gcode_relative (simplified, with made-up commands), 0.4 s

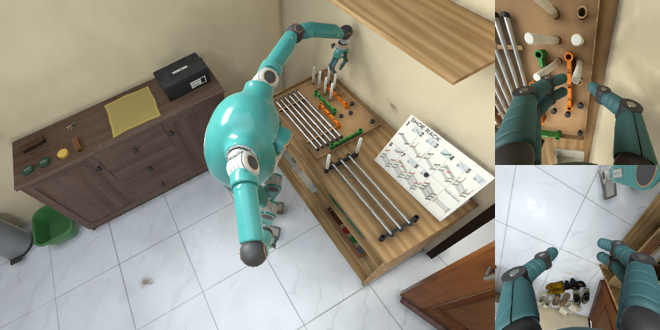R 124 -393 636, -1 2 -100, 34 94 2, 59, tips 0 -39 145, 12 37 146, -12 37 146. L 383 668 891, -7 -5 -100, 78 62 -8, 30, tips 0 24 145, 12 -23 147, -12 -23 146. Base. Camera 309 -793 2115, -22 50 -84, 97 20 -14

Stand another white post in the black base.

T1 G91 G1 X0.0 Y0.0 Z0.0 A0.0 B0.0 C0.0 S59.7
T2 G91 G1 X-2.2 Y-0.8 Z-14.1 A0.0 B0.0 C0.5 S20.4
T2 M100 (thumb) 0.0 -5.1 0.0
T2 M100 (index) 0.0 5.1 0.1
T2 M100 (middle) 0.0 4.7 0.1
